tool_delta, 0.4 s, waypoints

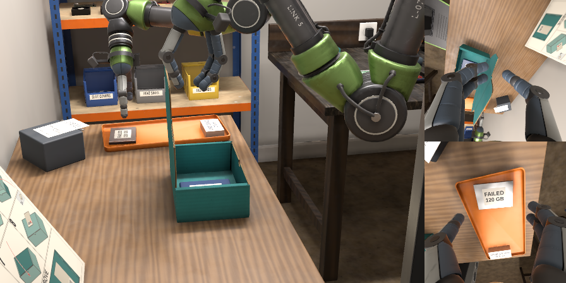R -237 497 1476, 0 100 2, -11 -2 99, 111, tips 0 -65 145, 12 64 147, -12 64 147. L -41 286 972, -14 99 -2, -89 -13 -44, 24, tips 0 21 146, 12 -20 147, -12 -20 147. Base. Camera 596, -1 38 92, 100 2 0

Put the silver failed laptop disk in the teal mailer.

R500499516500500500501t500501500i500500500m500500500 L500500500500500500499t500500500i500500500m500500500
